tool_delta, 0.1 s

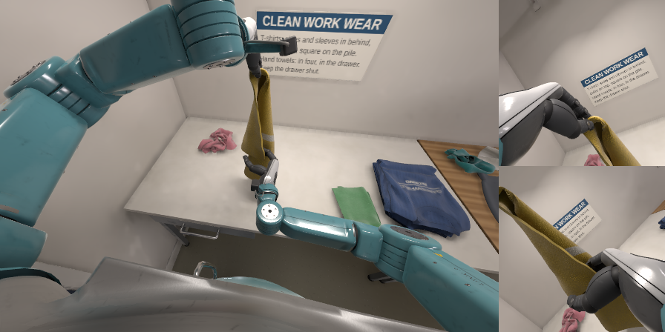R 12 401 386, -61 7 79, 79 0 61, 38, tips 15 21 124, 21 73 125, 4 73 125. L 16 150 425, 27 83 50, 7 50 -86, 0, tips 18 -35 125, 22 -50 126, 5 -46 125. Base. Head 10 50. Camera 1532, 0 77 64, 100 0 0

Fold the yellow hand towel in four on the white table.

R501500495500500500501t500500500i500500500m500499500 L500500500500500500500t503463481i496527486m500512493
